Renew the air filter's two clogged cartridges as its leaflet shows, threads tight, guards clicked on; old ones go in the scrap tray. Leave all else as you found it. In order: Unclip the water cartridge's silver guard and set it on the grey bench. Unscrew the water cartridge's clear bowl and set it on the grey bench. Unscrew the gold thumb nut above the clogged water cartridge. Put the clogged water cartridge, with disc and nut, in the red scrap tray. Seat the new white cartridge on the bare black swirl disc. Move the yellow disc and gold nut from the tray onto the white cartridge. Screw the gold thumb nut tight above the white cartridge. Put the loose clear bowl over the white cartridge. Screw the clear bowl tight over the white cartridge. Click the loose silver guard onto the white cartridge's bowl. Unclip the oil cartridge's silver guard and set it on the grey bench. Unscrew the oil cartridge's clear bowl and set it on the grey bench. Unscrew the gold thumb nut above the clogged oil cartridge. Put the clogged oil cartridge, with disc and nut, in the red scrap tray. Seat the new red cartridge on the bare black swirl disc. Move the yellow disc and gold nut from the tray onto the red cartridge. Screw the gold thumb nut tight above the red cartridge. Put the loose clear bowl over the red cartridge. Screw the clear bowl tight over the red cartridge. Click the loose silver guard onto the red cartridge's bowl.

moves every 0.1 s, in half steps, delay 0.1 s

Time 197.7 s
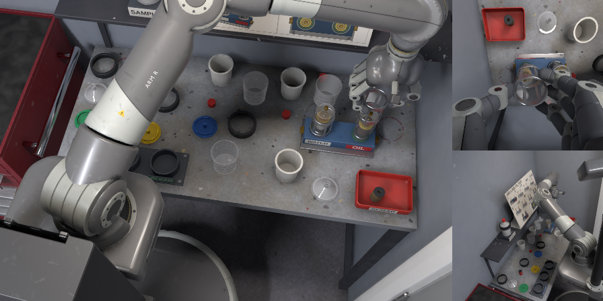C565 R585736391501600500402501522049t500468675i530525676m500540678r470525677e488657393

R459570446500494500500
R467590457500494500500
R477598469498494502500
R486602479498494502500
R490602486500494500500
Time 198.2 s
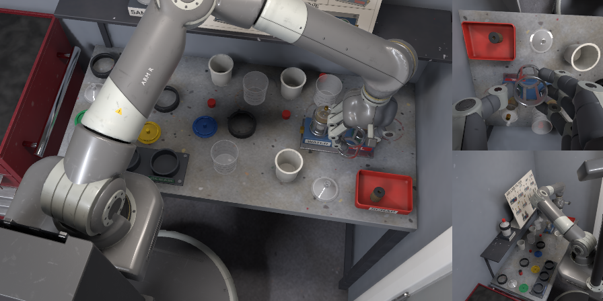C565 R577758379500600500401500516049t500468675i530525676m500540678r470525677e484658396

R495584493500494498500
R496560497
R498530500498498500500
R500508500500498500500
R500498500
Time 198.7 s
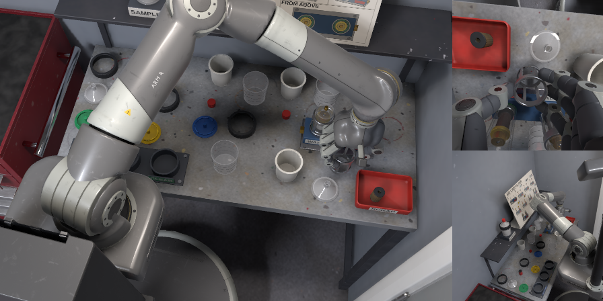C565 R576775378500600500401500512049t500468675i530525676m500540678r470525677e487667398

hold
R500502502
R502510502
R502520500498500502500
R502522498
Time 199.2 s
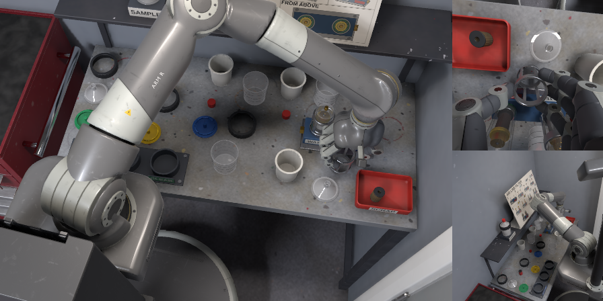C565 R576777378500600500401500512049t500468675i530525676m500540678r470525677e487667398

R500516500t500522493i500493498m500479496r500492497
R496506501t500508498i500497499m500493499r500497499
R494502501t500499500i500501500m500501500r500501500
R496500499t500498500i500502500m500502500r500502500
Rt500497500i500503500m500503500r500503500
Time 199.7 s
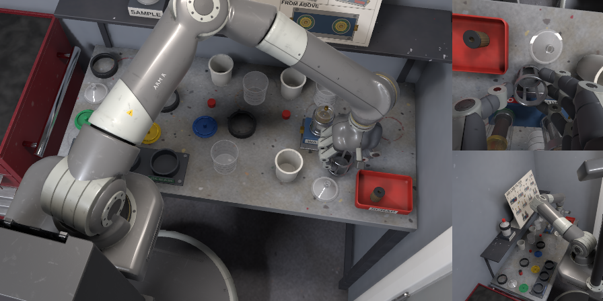C565 R575780378499600499401499512052t500466675i530527677m500542679r470526677e488670399

Rt500496500i500504500m500504500r500504500
Rt500487500i500518500m500511499r500519500
Ri500517501m500508500r500517501
Ri500512501m500503500
Ri500505501m500497500
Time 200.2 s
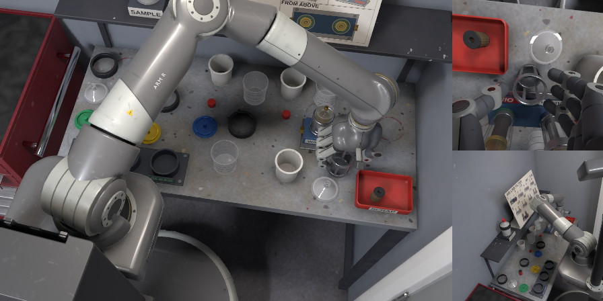C565 R575780378499600499401499512073t500455675i530543677m500551678r470543678e488670399

R500496500t500503500i500497500r500496500
R500474500i500496500m500495499
R500446502m500495500r500496500
R504422509m500495500
R513412519m500495500
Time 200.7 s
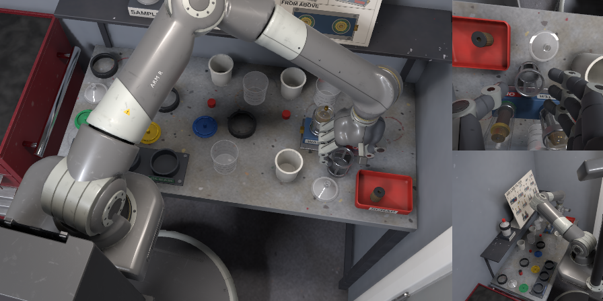C565 R575771378500600500401500512066t500456675i530541678m500545678r470541678e486666398

R526416535500500502500t500502500i500499500m500499500r500499500
R537428550t500507500i500496500m500498500r500496500
R549454564502506502500t500502500i500499500r500499500
R554480571502512502500t500499500r500501500
R542510557500518500500m500499500
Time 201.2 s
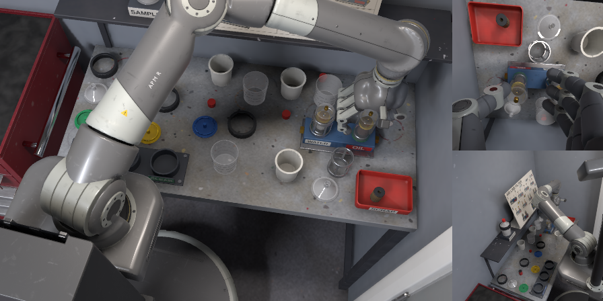C565 R585753391498600500401499515058t500460675i530539678m500541678r470539678e488662395

R527534538502522500500i500501500
R513552519502524500500
R505564505502526498500
R500558500500526498500e496548520
R498540500500524498500e496548520
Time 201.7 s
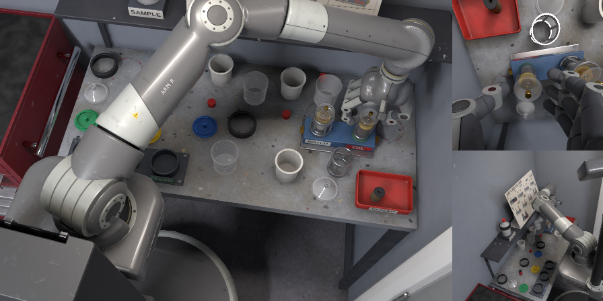C565 R590764399498600500407498536060t500457675i530540678m500541678r470540678e495674396

R500520500e496530511
hold
R500500498500500500500
R498500500
Rt500504500i500496500m500496500r500496500
R498500500502502500500t500511500i500488500m500488500r500488500
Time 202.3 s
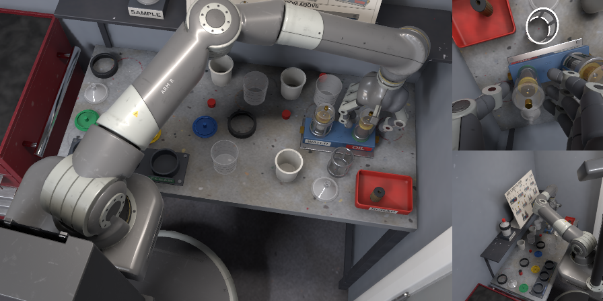C565 R590768398498600500410498544060t500457675i530540678m500541678r470540678e494681399

R498502498t500511500m500488500
R501500496t500511500i500489500m500488500r500488500
R503500496t500502500i500500499m500499500r500500499
Rt500510497i500498499m500494498r500498499
Rt500518494i500495498m500488496r500495498
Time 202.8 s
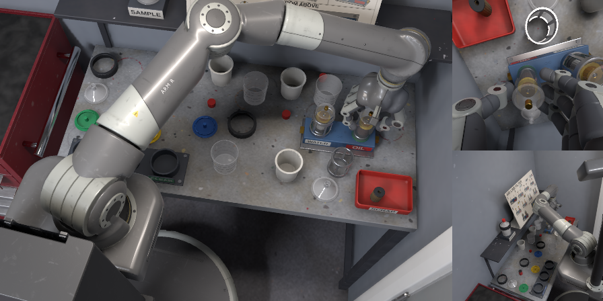C565 R590768398498600501411498545045t500466676i530528678m500534679r470527678e494681398

Rt500520493i500492498m500486496r500493498
R500500500t500521493i500491498m500482496r500491498
Ri500493499m500481496
Rt500520494m500479495r500495499
R498498502500492500500t500521494m500478495
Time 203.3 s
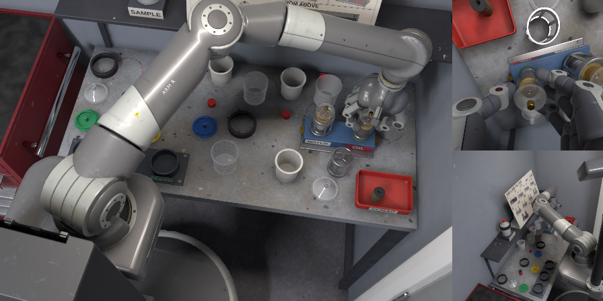C565 R590768398498600501411497545042t500469675i530519675m500535678r470521675e495681398

R498498502500456500500
R497500504500416498500
R497500504500398498500
R495500503500394500500
R495500503500394500500
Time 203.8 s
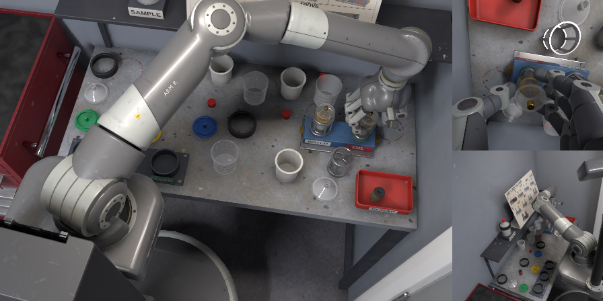C565 R591768398498600500400498493042t500470675i530517675m500535679r470520675e496676396

R493500503500392500500
R493500503500392500500
R494500501500394500500
R492500500500394500500
R492500499500394500500
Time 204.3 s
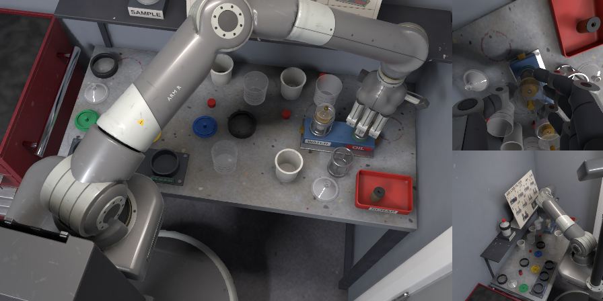C565 R590768399499600498453498412042t500470675i530517675m500535679r470519675e498668390

R492500499500394500500
R493500497500394500500
R493500495500394502500e506472477
R493500495500396502500e509474475
R495500493500396502500t500520493i500499500m500477494e509474471
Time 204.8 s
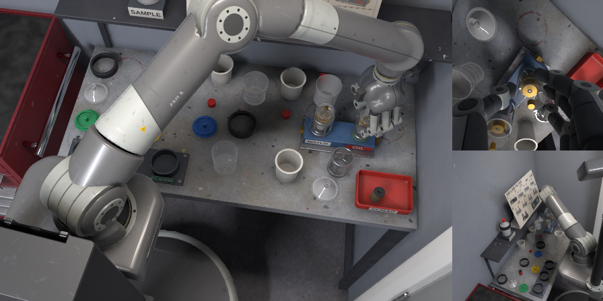C565 R589768400501600498550497413042t500470675i530517675m500536679r470519675e499659385

R495500493500394500500
R495500493502394500500
R498500491500394502500
R500500492500394502500t500521493i500496499m500474494r500496500
R499500494500394502500
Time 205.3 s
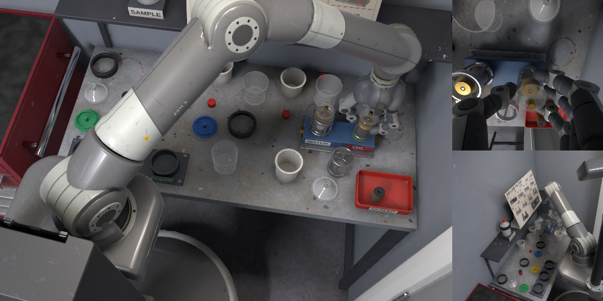C565 R589768399503600500600497496042t500471675i530517676m500536679r470520675e503653376

R501500494500394502500
R503500494500394502500
R503500496500396502500t500520493i500499499m500474493
R503500496500396500500
R502500498500396500500t500518494i500501500m500475494r500497499
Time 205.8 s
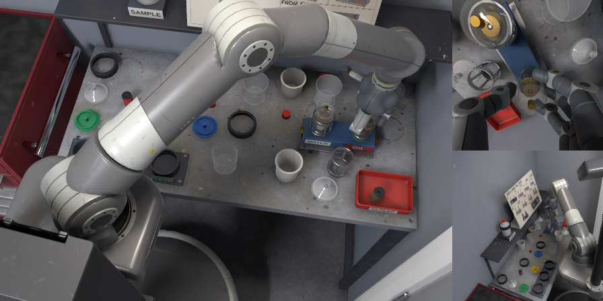C565 R589768398502600501556498583042t500471675i530516675m500536679r470519676e508650366

R504500499500396502500
R504500501500396502500
R502500500500396500500i500499500
R502500502498394500500
R502500502498394500500
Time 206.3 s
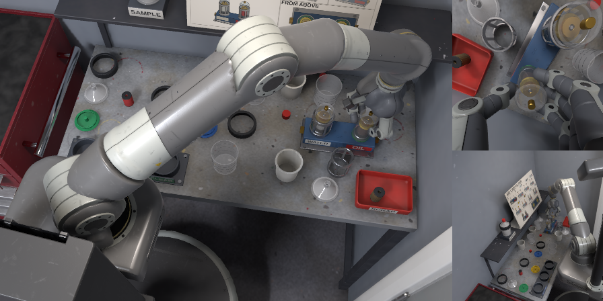C565 R590768397500600503461497592042t500470675i530517675m500536679r470519676e513650356

R499500504500396500500
R499500504500396500500
R497500504498396500500
R497500504498404500500t500514496i500501500m500482496r500498499
R493500503500440500500t500505499i500501500m500494499r500499500
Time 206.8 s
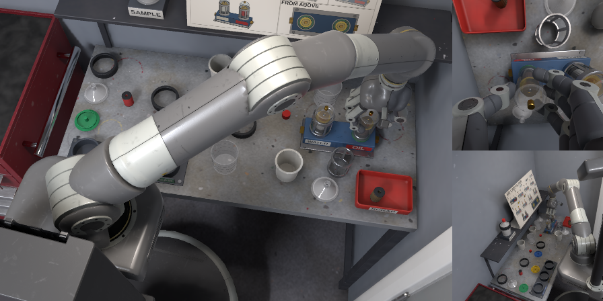C565 R591768398498600501401498515042t500470676i530516675m500535679r470519676e518653350

R492500500500480500500t500499500m500501500r500501500
Rt500499499i500502500m500503500r500503500
Rt500498499i500504500m500504500r500505500
Rt500498499i500505500m500505500r500505500
Rt500492500i500517502m500508500r500516502
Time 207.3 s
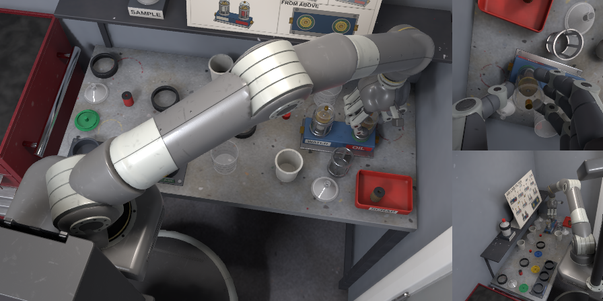C565 R590768398498600500401498488049t500465676i530518675m500537679r470521676e518654349

Rt500491500i500517502m500504499r500515502
R498500500500500500500t500492500i500514502m500499499r500512501
Rt500498500i500508501m500496499r500506500
Rt500501500r500503500
hold
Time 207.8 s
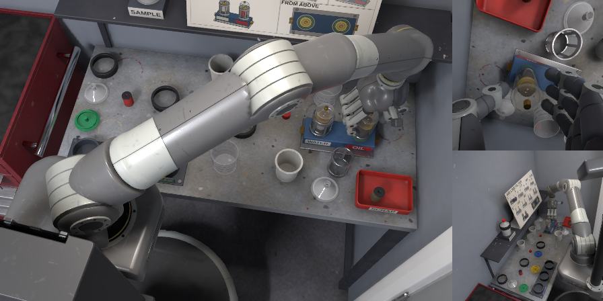C565 R590768398498600500401498488061t500457676i530537678m500541678r470537678e518653349

R500500500500508500500
R500500500500544500500
R500500500500584500500
R500500498500602500500
R498500500500604500500
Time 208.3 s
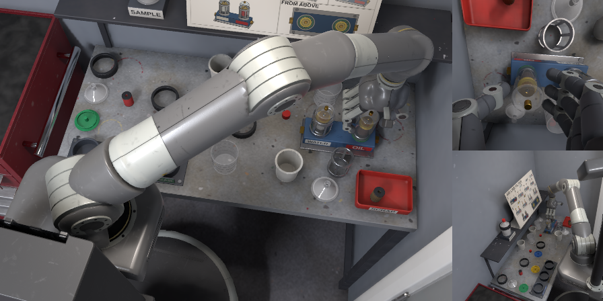C565 R590768398498600501402498522058t500458676i530538678m500539678r470539678e517653351

R498498498500604500500
R498498500500606500500
R500500500500604500500
R498500500500604500500
R498500500500604500500
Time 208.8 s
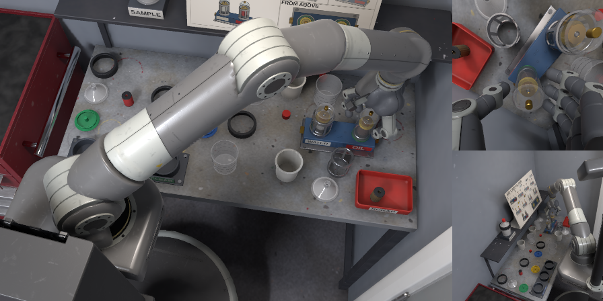C565 R590768398499600502467498594058t500458676i530539678m500539678r470539678e513650357

R498500500500604500500
R498500500500604500500
R500500502500604500500
R500498502500604500500e478508543
R498500502500604500500
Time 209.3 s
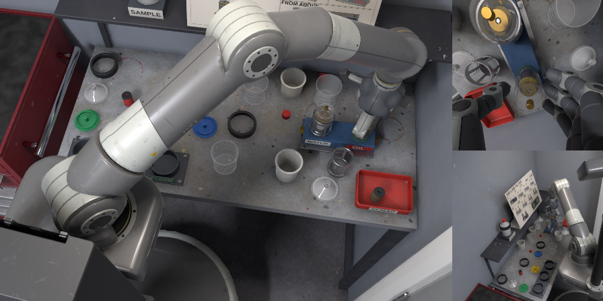C565 R589768398502600502562497578058t500458676i530539678m500539678r470539678e508650365

R498500502500604500500
R500500500500604500500
R500500500500604500500
R500500502500604500500
R500500502500604500500
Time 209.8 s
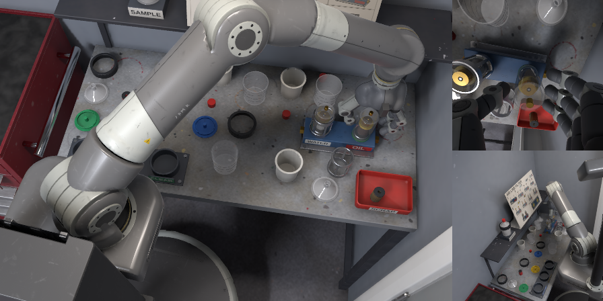C565 R589768398502600500599498489058t500458676i530539678m500539678r470539678e503653376

R502500500500604500500
R500502500500604500500
R500500500500604500500
R500500500500602500500
R502500500500602500500
